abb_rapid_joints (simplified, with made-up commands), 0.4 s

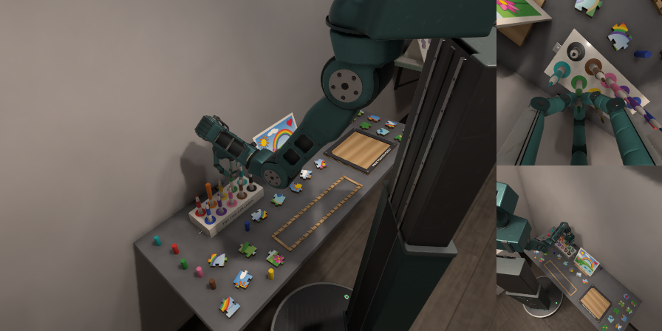R joints 30 22 84 -41 -102 -103, 411 -276 129, 0 0 -100, 47 88 0, 8, tips 0 -13 152, 10 6 152, -10 6 152. Torso joints 786. Base. Camera 204 564 873, 12 -76 -64, -99 -11 -7
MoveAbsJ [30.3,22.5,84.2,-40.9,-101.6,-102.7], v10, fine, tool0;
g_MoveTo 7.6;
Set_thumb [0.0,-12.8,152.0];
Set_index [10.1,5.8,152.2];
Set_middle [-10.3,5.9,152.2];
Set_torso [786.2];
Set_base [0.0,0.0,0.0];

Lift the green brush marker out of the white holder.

MoveAbsJ [30.4,23.7,89.1,-41.9,-106.2,-106.9], v80, fine, tool0;
g_MoveTo 0.0;
Set_thumb [0.0,-8.2,149.9];
Set_index [3.7,1.9,148.7];
Set_middle [-3.9,2.0,148.7];
Set_base [0.3,0.0,0.0];
